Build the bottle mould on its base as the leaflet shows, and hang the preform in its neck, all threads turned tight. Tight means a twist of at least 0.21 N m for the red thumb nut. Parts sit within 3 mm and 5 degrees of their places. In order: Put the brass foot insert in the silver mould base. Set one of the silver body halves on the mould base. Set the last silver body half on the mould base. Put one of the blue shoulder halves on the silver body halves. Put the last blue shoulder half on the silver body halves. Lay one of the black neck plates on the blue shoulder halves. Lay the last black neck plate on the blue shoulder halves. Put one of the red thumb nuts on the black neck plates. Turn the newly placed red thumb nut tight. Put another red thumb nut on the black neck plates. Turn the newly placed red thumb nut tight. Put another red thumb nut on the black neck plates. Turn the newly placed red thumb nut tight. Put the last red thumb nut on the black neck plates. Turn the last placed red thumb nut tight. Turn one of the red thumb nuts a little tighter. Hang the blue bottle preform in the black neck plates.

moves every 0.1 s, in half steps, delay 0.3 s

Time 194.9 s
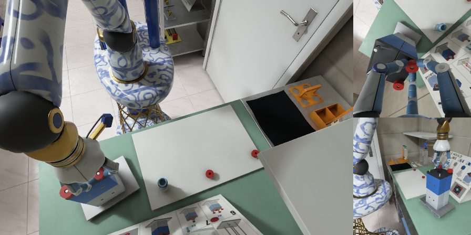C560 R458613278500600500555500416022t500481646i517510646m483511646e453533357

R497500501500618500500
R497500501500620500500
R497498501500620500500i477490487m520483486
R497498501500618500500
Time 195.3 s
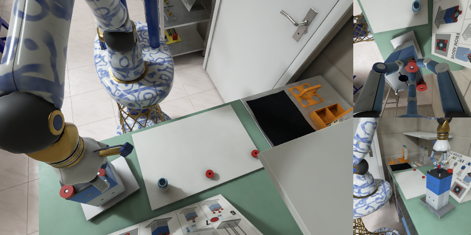C560 R458613278500600500458500409022t500481646i516509646m483510646e456533357

R497500501500620500500
R499500502500620500500e506502501
R499498502500620500500
R500498500500620500500m519481486
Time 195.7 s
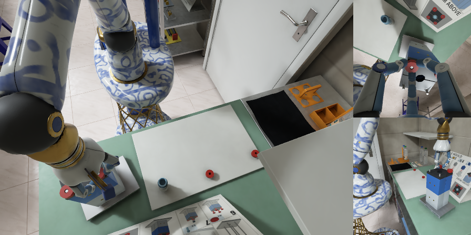C560 R458613278500600500403500476022t500481646i516509646m483510646e459534357

R500500500500620500500
R498500499500610500500i474494486m517477486
R496498498499568502500i472496485m515476486
Ri469499485m514479487
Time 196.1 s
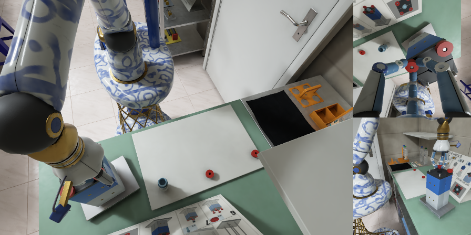C560 R458613278500600500420500560023t500481646i518507646m485512646e461534357

R498498499500504500500i471501486m515477486
hold
R499498502500508500500i472503487m516475486
R499498502500540500500
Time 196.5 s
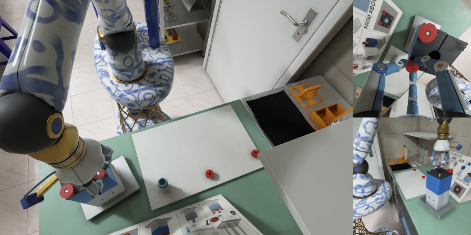C560 R458613278500600500460500592022t500481646i518503645m484511646e464534357

R499498502500562500500i472504487m516474485
R500500500499544502500
Rt501518491i472508488m515472485
hold
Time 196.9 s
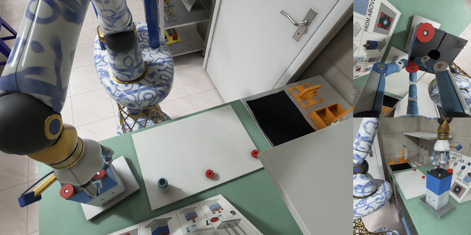C560 R457613278500600500471500596021t500482646i517503645m484512646e464535357

hold
R501498503500504500500t501512494i480502491m514481489
Rt500504498i494501498m504494498
Rt500499500i500501500m499500500
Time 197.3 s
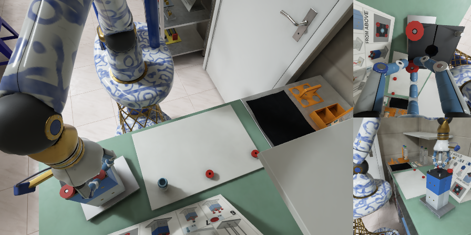C560 R457613278500600500489500599021t500482646i517502645m485514646e465535357

Rt500499500i500502500m498500500
Rt500499500i500503500m497500500
Rt500498500i501503500m497500500
Rt500494500i505507500m493501500
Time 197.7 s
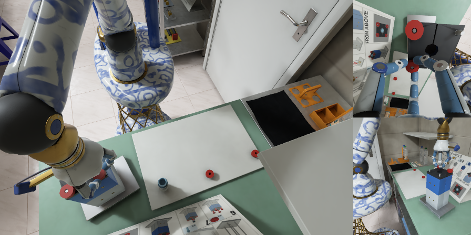C560 R458613278500600500490500599023t500481646i519501645m486515646e465535357

Rt500490500i509510501m492501501
Rt500492500i507511501m493500500
Rt500496500i503508501m495500500
Rm497499500
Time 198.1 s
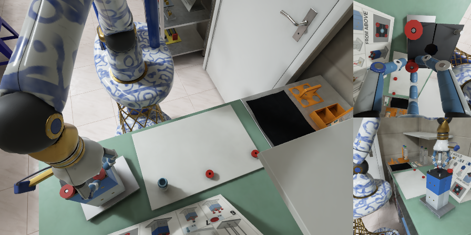C560 R458613278500600500491500600032t500476646i522505645m481516646e465535357

hold
Ri499500500
hold
hold
hold
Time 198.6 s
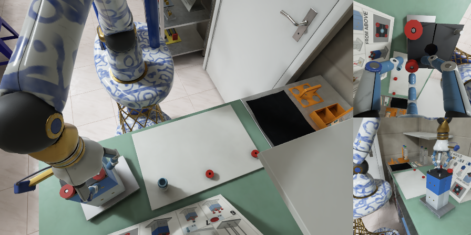C560 R458613278500600500491500600044t500470646i526514646m474515646e465535357

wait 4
R498480499500496500500
R497462497500488500500t500502500i498500500m502499500
R488470493500458500500i496498499m504498499
R480488487500426500500t500508498i489494496m512493496
R473498482500406500500t500501500i498499500m502499500
R469500480500396500500t500499501i502501501m498501501
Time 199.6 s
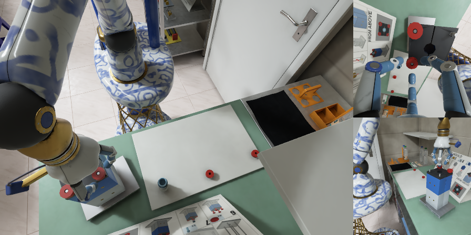C560 R457608278500600500483500599042t500471646i525515646m475515646e464534357

R469500482500390500500
R468500479500390500500
R468500479500390500500
R469502480500392500500
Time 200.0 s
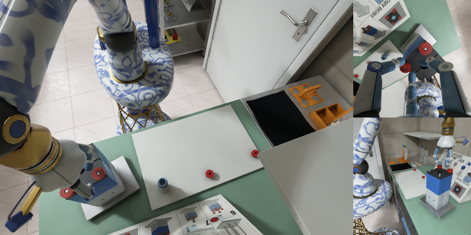C560 R451607274500600500422500562036t500473646i522513646m478513646e461536354

R474504484500406500500
R480508487500424500500
R488522493500454500500
R495532498
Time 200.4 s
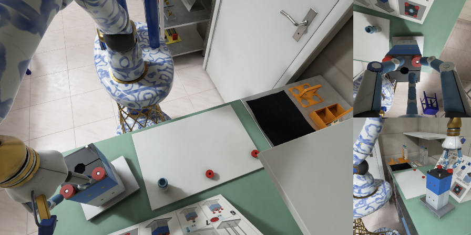C560 R444607269500600500401500487039t500472647i524514646m476514646e455538350

R500524500498498499500
R500508500
R500500500500500500500
hold
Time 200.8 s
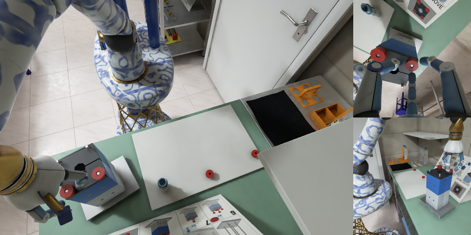C560 R442613268500600500409500460039t500472647i524514646m476514646e453540347

Rt500503500i498499500m502499500
Rt500506500i496498500m504498500
hold
Rt500506500i496498500m504498500
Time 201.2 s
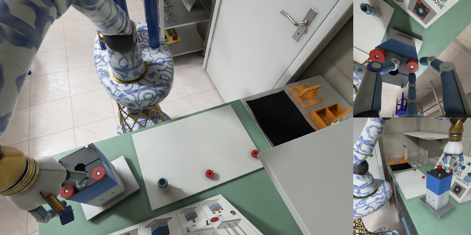C560 R442613268500600500409500460039t500472647i524514646m476514646e453540347

Rt500506500i496498500m504498500
Rt500505500i496498500m504498500
Rt500500499i496498500m504497500
Rt500506497i495496497m506496497
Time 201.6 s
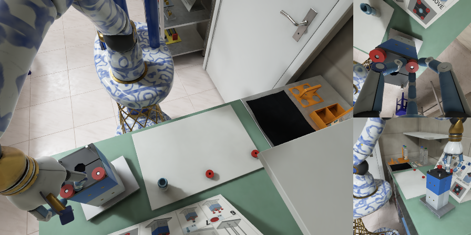C560 R442613268500600500409500460029t500479647i520512646m480511646e453540347

R498500499t500515493i484490491m516490491
Rt500524488i475485483m525485483
R500498500500506500500t500525486i473485482m527484481
R500498500500534500500t500524487
R500498500500564500500m525483482
R498498499500578500500
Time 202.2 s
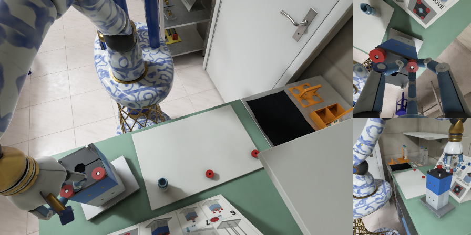C560 R442613268500600500408500460022t500481647i517510646m484510646e453540347

R499498497500582500500m521480483
R500498496499582502500i470489482m520479483
R498498495499578502500
R498498495497550501500i468492482m518478484
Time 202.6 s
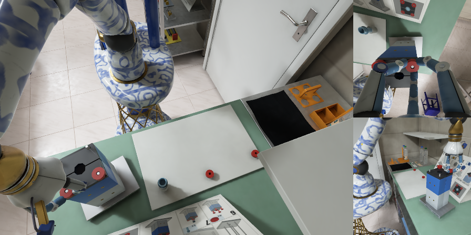C560 R442613269500600501400500504022t500481646i520506646m488513645e455540347

Ri467494481m517477484
R495498496500506500500
Rt501523487i466495481m516475484
hold
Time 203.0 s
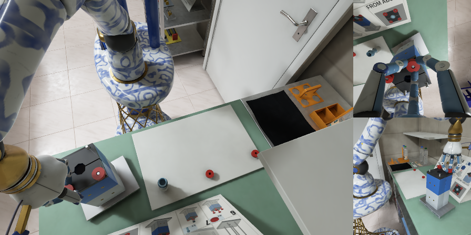C560 R443613269500600500411500546022t500481646i521505646m489513645e457540347

Rt501518491i473493486m515482488
Rt500506498i490498497m505493497
Rt500499500i501500500m500501500
Rt500499500i501501500m499501500
Rt500499499i502502500m499501499
Rt500499499i502502500m500500499
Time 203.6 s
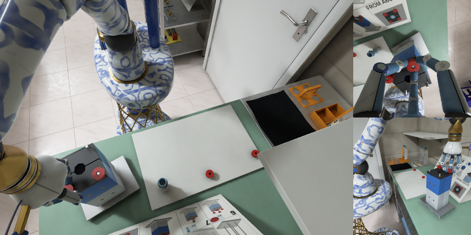C560 R443613269500600500411500546023t500481646i522505646m488513645e457540347

R498498499t500495499i505504500m495502499
Rt500491499i505507500m490502500
Rt500492500i503507501m488501501
R500500500t500496500m492500501
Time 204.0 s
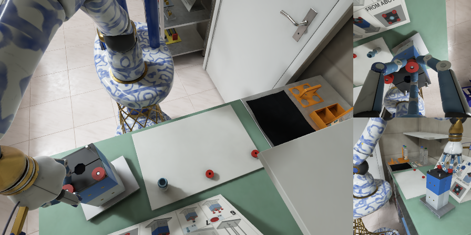C560 R442613268500600500412500547029t500478647i523506646m485515646e457540347

Ri499503501m497499501
Ri499502500
hold
hold
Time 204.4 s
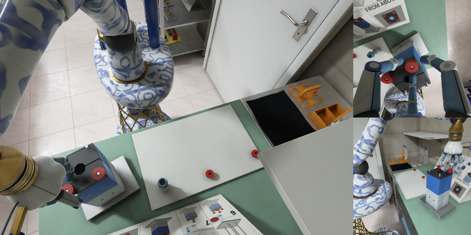C560 R442613268500600500412500547044t500470646i527513647m474516646e457540347

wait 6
R502476501
R507452503496494498500
R537436514485476494500
R571432527476458490500
R603454539471440492500
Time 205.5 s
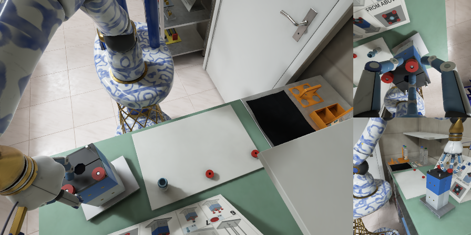C560 R442612268500600500412500547044t500470646i526515647m474515646e457540347

R620486544471428496500
R627508545473426501500
R627520545475426507500
R627530545478428510500
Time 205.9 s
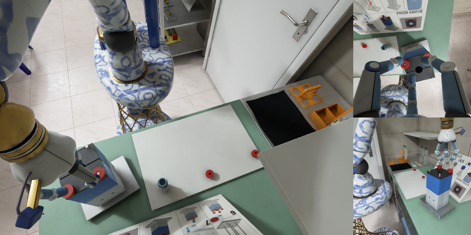C560 R453599272506599488404509526044t500470646i526515647m474515646e458531362

R625538544481430513500
R623542543484430517500
R624546541485430520500
R622548540485432520500
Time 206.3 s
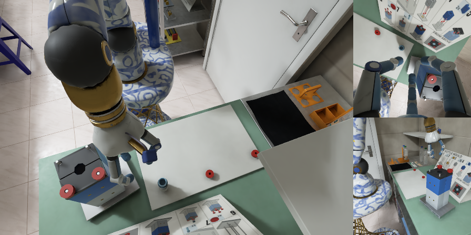C560 R484603282515595473408504462044t500470646i526515647m474515646e459527376

R619552541487432519500
R619554541492432518500
R620556540494432519500
R618558539494434519500
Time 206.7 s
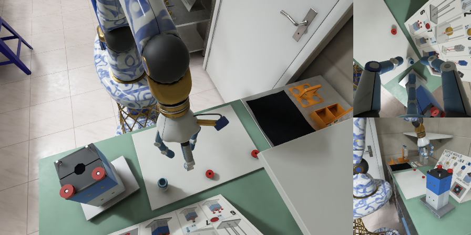C560 R511613291516594470440485422044t500470646i526515647m474515646e464527376

R614560539495434517500
R614562539495434515500e560540452
R614566539496434514500
R611568536497434512500
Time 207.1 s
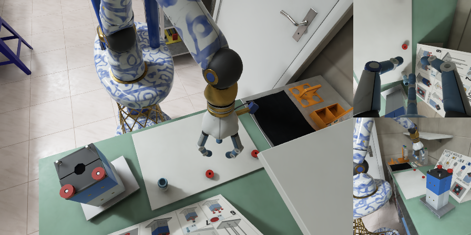C560 R537625299516595473489474404044t500470646i526515647m474515646e475532368

R609570535499436508500
R601576533500440504500
R586578527501448503500
R554570517502466501500
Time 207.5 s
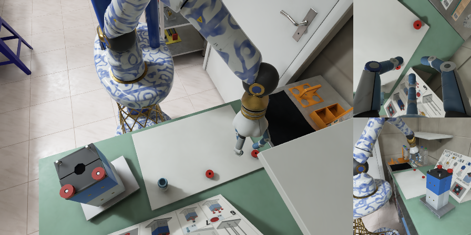C560 R562639308516596478540474412044t500470646i526515647m474515646e490542358

R520554504
R503528499501498498500
hold
R498500499
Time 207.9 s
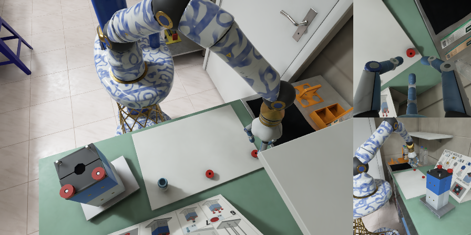C560 R580654314519597486569477432044t500470646i526515647m474515646e502557351

hold
R501502498
R505516493504500511500
R508530491508500521500
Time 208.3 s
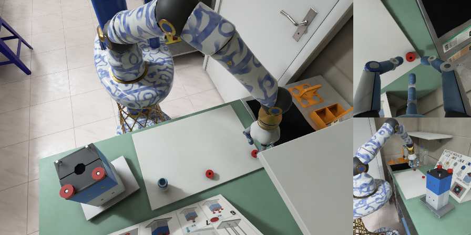C560 R581659314520597487571477434044t500470646i526515647m474515646e503558350

R511540490511502525500
R508542492512502523500t500502500i497499500m502499500
R504538495513500515500t500504500i496497500m504498500
R501532498512500507500i496497500
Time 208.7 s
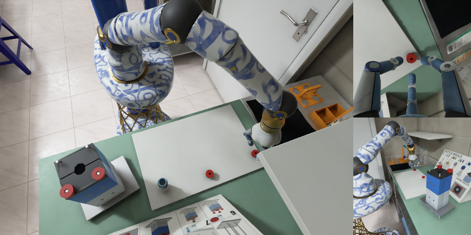C560 R582662313512599490572484433044t500470646i526515647m474515646e507564348

R498518499t500504501i496497500m504498500
Rt500504501i495498500m504497500
Rt500504500i495498500m504497500
Rt500505500i495498500m504497500
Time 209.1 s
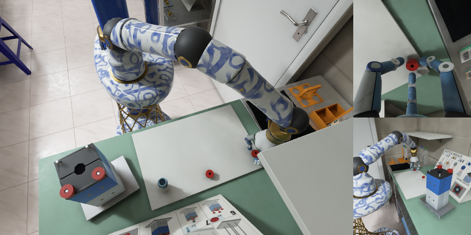C560 R582671312500600500573500432037t500473646i523513647m477514646e514579345

Rt500506500i495497500m504498500
Ri500499500m500501500
Rt500505498i492495496m508496497
Rt500516491i477487486m522487487
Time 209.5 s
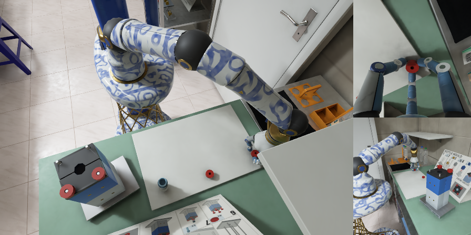C560 R582671312500600500573500432028t500478647i518511647m481511647e514579345

Rt500526483i466480473m534480474
Rt500529481i463480469m537479470
Ri464481470
Rt500527483i464481471
